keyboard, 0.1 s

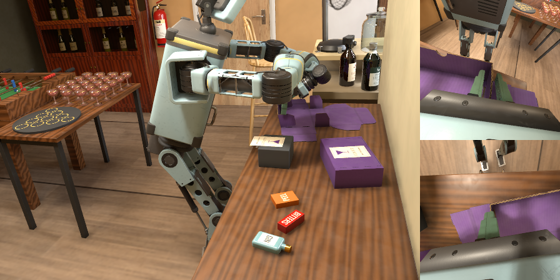R 255 594 1470, -11 99 1, 12 0 99, 0. L 289 622 1684, -84 54 8, 11 2 99, 25. Base. Camera 675, -4 43 90, 100 10 0

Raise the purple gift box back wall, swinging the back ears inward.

R> d6 f3 s1 L> d1 r1 z4
